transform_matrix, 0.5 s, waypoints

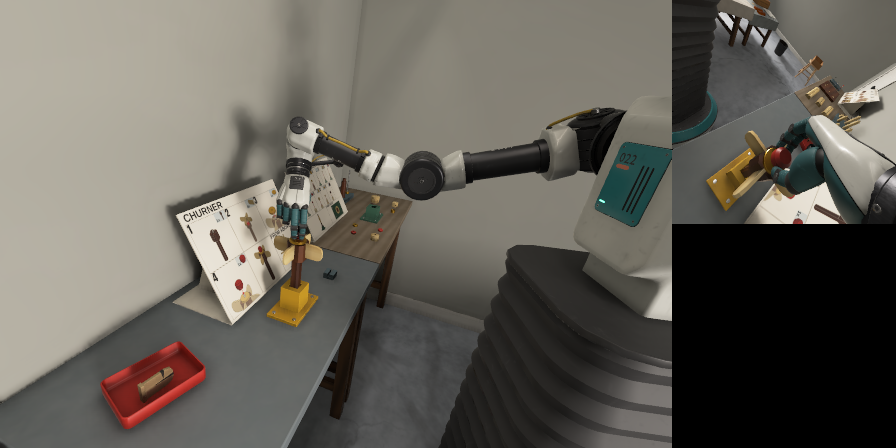R 591 -238 236, 0 0 -100, -11 99 0, 25, tips 15 27 124, 24 68 125, 6 67 125, -10 40 65, -21 39 58. Base. Camera 475 472 563, 3 -92 -38, -99 -8 11
matrix: -0.994 -0.107 0.003 0.591 -0.107 0.994 -0.002 -0.238 -0.003 -0.002 -1.000 0.236; gripper: 0.025; thumb: 0.015 0.027 0.124; index: 0.024 0.068 0.125; middle: 0.006 0.067 0.125; ring: -0.010 0.040 0.065; little: -0.021 0.039 0.058
base: 0.000 0.000 0.000

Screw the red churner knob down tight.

matrix: -0.896 0.444 0.007 0.590 0.444 0.896 -0.001 -0.238 -0.006 0.002 -1.000 0.236; gripper: 0.009; thumb: 0.017 0.045 0.119; index: 0.023 0.058 0.123; middle: 0.006 0.058 0.122; ring: -0.009 0.040 0.059; little: -0.021 0.039 0.054
